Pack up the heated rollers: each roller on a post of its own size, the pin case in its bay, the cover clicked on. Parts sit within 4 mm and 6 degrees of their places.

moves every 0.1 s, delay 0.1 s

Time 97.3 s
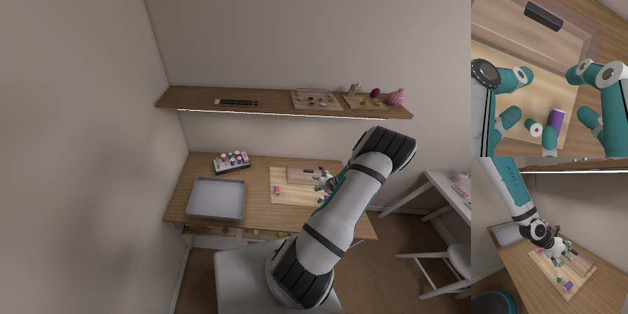C547 R639712389519578560583519448064t500460647i538488647m523533647r476533646l462488647e594571320

R526520481499502500500
R515518488
R507514494
R502508498
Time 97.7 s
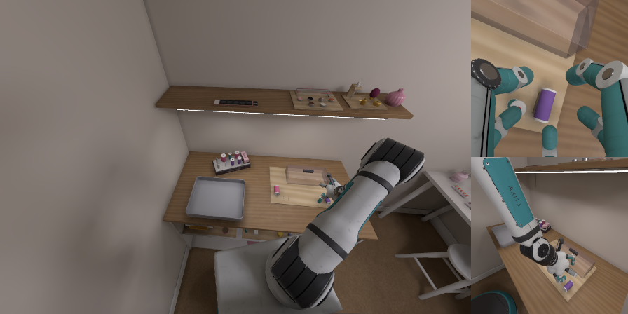C547 R649721382519579558582519447064t500460647i538488647m523533647r476533646l462488647e602579317

hold
hold
R499498499
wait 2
R498499499
R497498499
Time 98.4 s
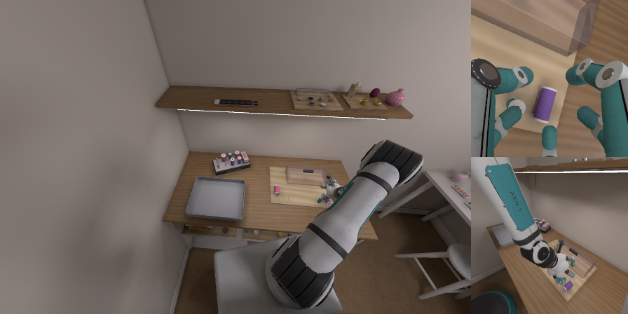C547 R649723382520579558582519446064t500460647i538488647m523533647r476533646l462488647e604581317

hold
hold
hold
R496501501
R494503503
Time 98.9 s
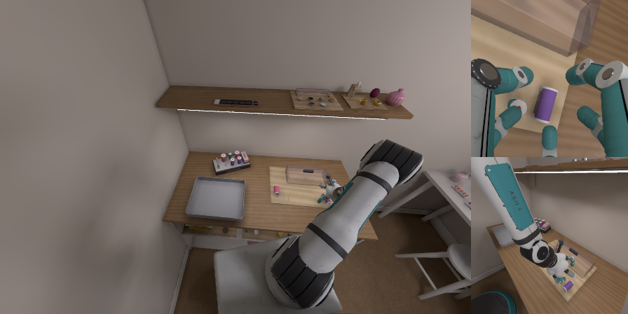C547 R649722382520579558582519446064t500460647i538488647m523533647r476533646l462488647e603581317

R492505505
R491507506
R493513503
R498518500501501500500
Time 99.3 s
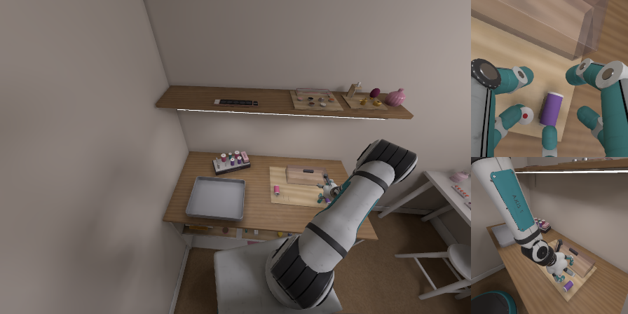C547 R647724384520579558582519446064t500460647i538488647m523533647r476533646l462488647e602583320

R500519499
R499516499500500500500t500503500i497501500m499498500r501499501l503501500
R499510499t500506500i494502500m497495500r503496501l506502500
R499506499r505493500
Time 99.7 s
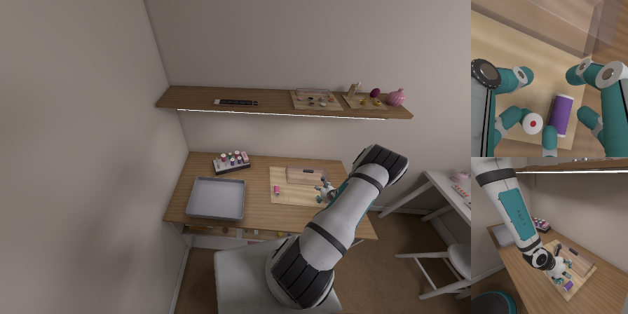C547 R646733385520579558582519446064t500461647i538488647m523532647r476533647l462488647e604590322

R499503498t500506500i494502500m497495500r504495500l506502500
R499501497t500505500i495501500m497495500r504495500l506502500
R499501497t500504498i495501498m497496498r503496498l505501498
R498501497t500504499i494502498m496495498r504494498l506502498
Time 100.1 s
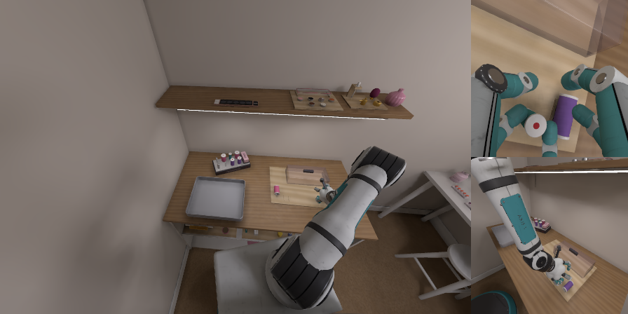C547 R646735384520579558582519446049t500469647i531490647m520527647r481527647l469490647e605591322

R498500497t500501500i499500500m499499500r500498500l501501500
R499500497t500499501i501500501
hold
hold
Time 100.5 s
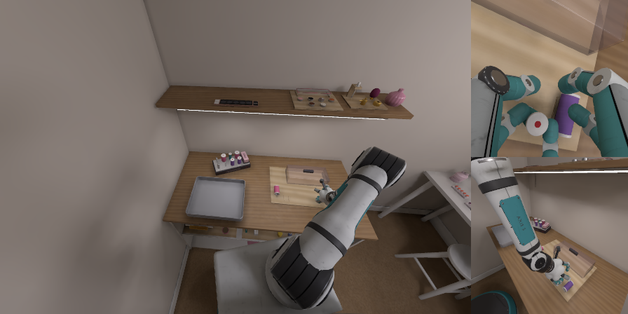C547 R645736384520579558582519446043t500471646i527491646m517524646r483525647l472490647e605592322

Rr498499500
hold
R499498499l499502500
R499497499
R499494499
R499491499
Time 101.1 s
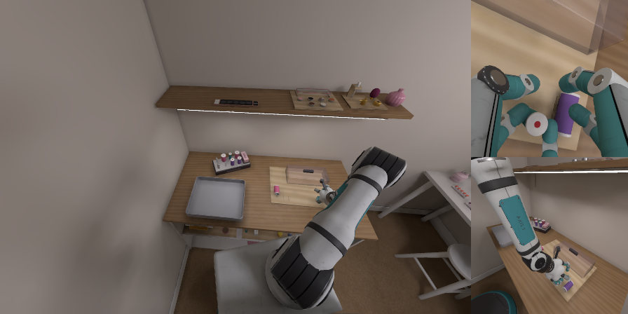C547 R645736384520579558582519446044t500470647i528491647m518524647r482525647l471490647e605591322

R499487499l501502499
R499484499r499498499
R499483499
R499483499r500497499
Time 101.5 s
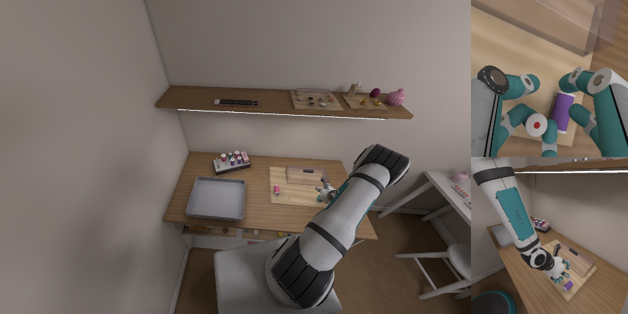C547 R645731384520579558582519446045t500470647i528491647m518524647r482525647l471490647e604587321

R499486499
R500490499l501502500
R499494499
R499497499r501497500l502503499
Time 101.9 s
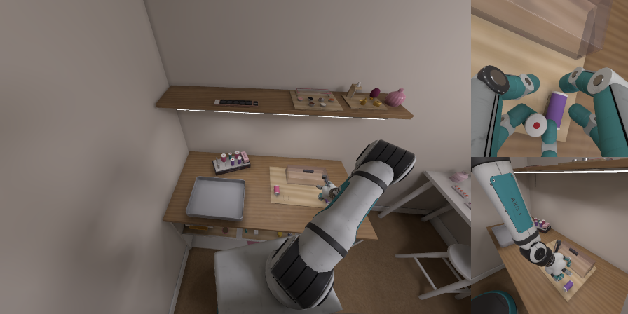C547 R645726384520579558582519446045t500470647i528491647m518524647r482525647l471490647e603583320

hold
hold
hold
hold
